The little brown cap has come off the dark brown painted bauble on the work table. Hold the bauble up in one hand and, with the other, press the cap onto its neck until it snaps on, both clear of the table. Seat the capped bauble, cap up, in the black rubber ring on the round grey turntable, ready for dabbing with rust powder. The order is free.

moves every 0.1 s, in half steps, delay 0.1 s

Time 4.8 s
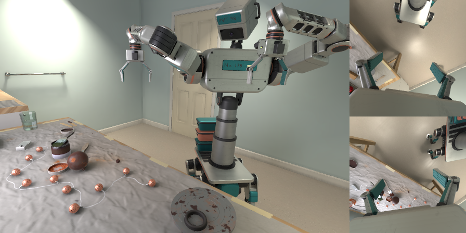C517 R441528517500600500599500512144e485478447 L598519445500600500599500512144e679468463

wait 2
R498498501
R498498501503500501500
R494496501504500503500
R491492500506500504500
R489490501509502505500
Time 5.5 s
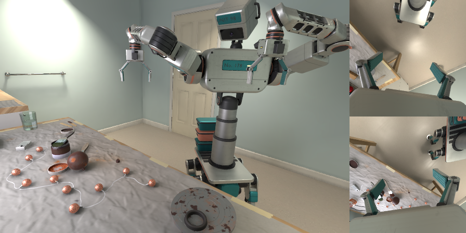C517 R440527517499600502599501512144e486479446 L598519445500600500599500512144e679468463

R487488501510502507500
R485486500511502506500
R482482500512502507500
R481480498515502508500
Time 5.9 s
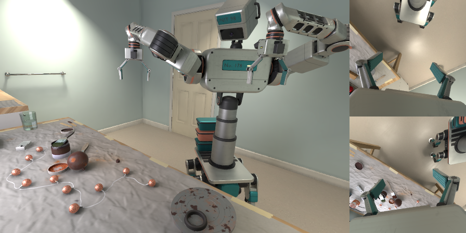C517 R437525517495600509599504511144e487483445 L598519445500600500599500512144e679468463

R479478497516502510500e513528490
R478476495518502511500e515534489
R475474494521502512500e518538487
R474472492522502514500
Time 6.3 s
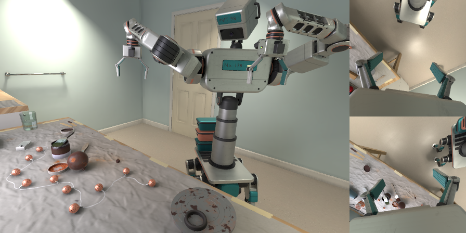C517 R434521516489597519599509510144e489489442 L598519445500600500599500512144e679468463

R472470487523500516500
R472468482523500516500
R472466478525500517500
R470464474526500519500e522564490
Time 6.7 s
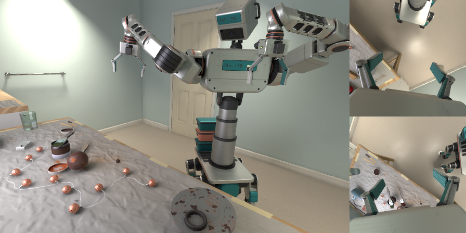C517 R429515513480592533598517512144e492499441 L598519445500600500599500512144e679468463

R470464470529500520500e521568493
R472466463529498520500e522566496
R473466457530498521500e522574499
R475468450529496524500e523578502
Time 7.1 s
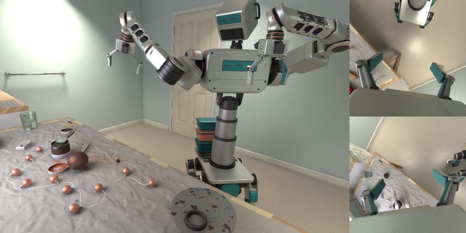C517 R424509508471583547596524515144e495508440 L598519445500600500599500512144e679469463

R476472443530496526500e523586507
R477476436532494525500e525588511
R477480427532492525500e525590515
R480486419531490528500e523592520
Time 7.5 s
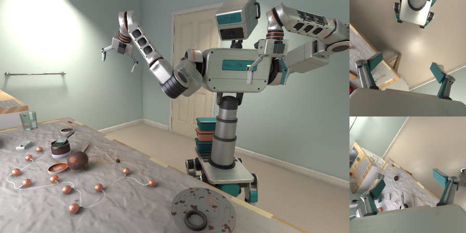C517 R419504496456566562590536525144e500526441 L598519445500600500599500512144e679468463

R484490408530490530500e521594526
R486496394527486534500
R487500378524482537500
R491508358519476540500
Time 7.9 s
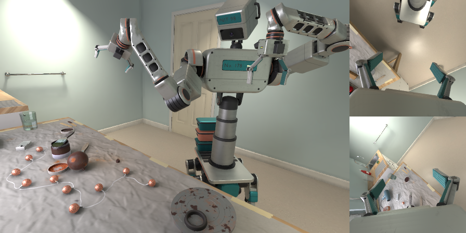C517 R417503479441544567579548539144e503543446 L598519445500600500599500512144e679468463

R500516334512470545500
R513528315506464546500e492584554
R524540310502460543500e479576558
R532554322504460538500e463568563
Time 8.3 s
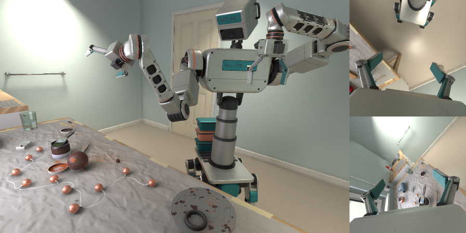C517 R418507448420521556555563555144e503558455 L598519445500600500599500512144e679468463

R532566351516464534500e446564569
R522572395538474533500e425560581
R504560447560490534500e404554593
R484536499579510536500e389538603
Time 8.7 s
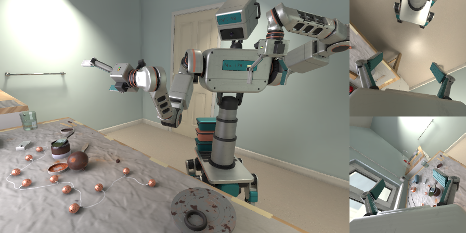C517 R422518427410494543531559574144e491568469 L598519445499600500599500512144e680468463

R476504533590526542500e378522608
R477476550596540546500e375504611
R489458552597552552500e375486611
R502450543594560555500e379468605
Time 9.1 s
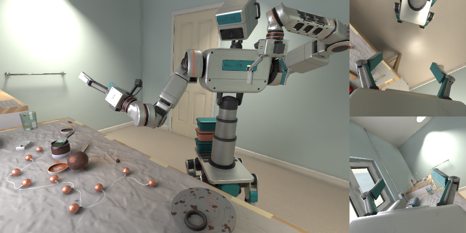C517 R419517434427446542538520590144e470571488 L598519445499600500599500512144e680468463

R520452528588564561500e384450601
R535458514581564564500e391436593
R552470498573562572500e399422582
R567486482565556578500e410412566
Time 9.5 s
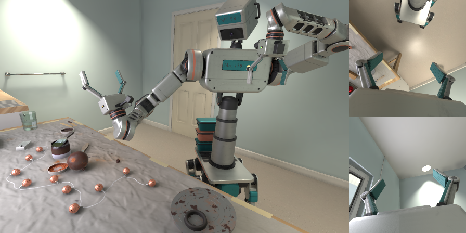C517 R423510437464411527564497577144e455564502 L598519445499600500599500512144e680468463

R583506466558544586500e420402546
R600530454551522591500e432396525
R605550451545496587500e448404502
R597562457543474573500e463418486
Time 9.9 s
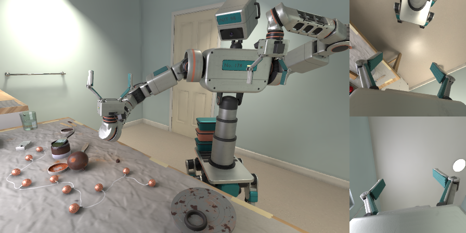C517 R440513430524403493577514562144e438543512 L598519445500600500599500512144e680468463

R583566466540462558500e476434478
R568564475543458549500e483444477
R553564486544456543500e486448480
R540568495545458541500e488450484
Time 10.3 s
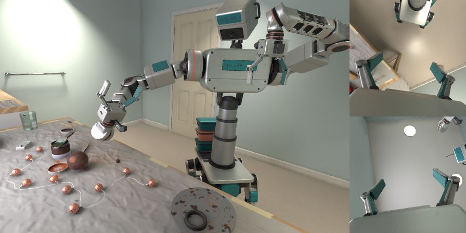C517 R452523426553417481557518580144e435535509 L598519445500600500599500512144e679468463

R527570505547462540500e488450488
R515572513550466541500e487450495
R505570524548470542500e488448497
R498572534543476546500e487448501
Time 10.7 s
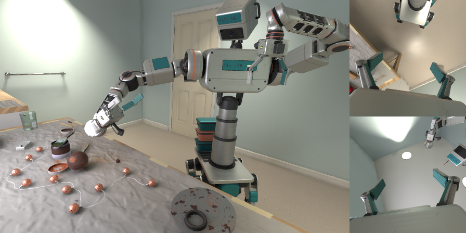C517 R457537427578443474532500595144e432524506 L598519445500600500599500512144e679468463

R499570540529480553500e490448502
R502566543508484560500e492452506
R510558544485486562500e493460508
R512552541462486564500e493464510
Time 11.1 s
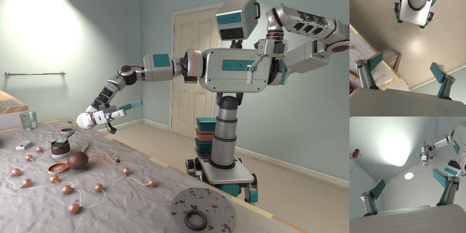C517 R457548434594474478523501597144e430516507 L598519445500600500599500512144e679468463

R512548534445482563500e495470504
R506544528434478562500
R502542523428474558500
R492542521424470555500
